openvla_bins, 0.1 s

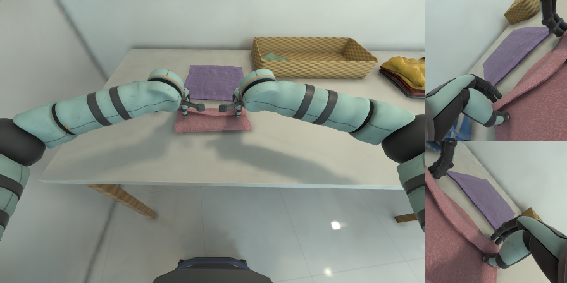R 84 -111 536, -1 47 88, -4 -88 47, 28, tips 12 19 105, 18 59 105, 3 59 105. L -92 -112 537, 0 47 88, -1 88 -47, 28, tips 12 -19 105, 18 -60 106, 4 -60 105. Base. Head 0 34. Camera 396, 0 -58 -81

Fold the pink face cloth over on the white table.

128 122 131 130 128 128 88 128 128 128 128 128 128 128 128 128 129 122 131 128 128 128 90 128 128 128 128 128 128 128 128 128 128 128 128 128 128
